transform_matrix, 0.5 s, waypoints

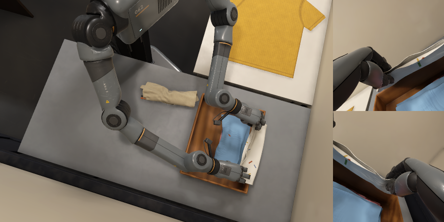R 757 -155 108, 43 27 -86, 79 35 50, 0, tips 15 53 120, 25 65 125, 6 73 123, -14 63 121. L 684 32 116, 50 15 -85, -77 -36 -52, 0, tips 16 -40 124, 24 -57 124, 6 -55 126, -13 -50 121. Base. Camera 522 -340 1165, -14 14 -98, 71 70 0
right matrix: -0.441 0.789 0.427 0.757 0.895 0.353 0.273 -0.155 0.065 0.502 -0.862 0.108; gripper: 0.000; thumb: 0.015 0.053 0.120; index: 0.025 0.065 0.125; middle: 0.006 0.073 0.123; ring: -0.014 0.063 0.121
left matrix: 0.386 -0.775 0.500 0.684 -0.920 -0.359 0.154 0.032 0.060 -0.520 -0.852 0.116; gripper: 0.000; thumb: 0.016 -0.040 0.124; index: 0.024 -0.057 0.124; middle: 0.006 -0.055 0.126; ring: -0.013 -0.050 0.121
base: 0.000 0.000 0.000

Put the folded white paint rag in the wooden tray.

right matrix: -0.439 0.807 0.396 0.733 0.896 0.363 0.255 -0.170 0.062 0.466 -0.882 0.087; thumb: 0.020 0.069 0.112; index: 0.024 0.049 0.120; middle: 0.006 0.071 0.123
left matrix: 0.388 -0.794 0.468 0.660 -0.920 -0.365 0.144 0.019 0.057 -0.487 -0.872 0.094; thumb: 0.020 -0.068 0.111; index: 0.023 -0.043 0.119; middle: 0.006 -0.045 0.121
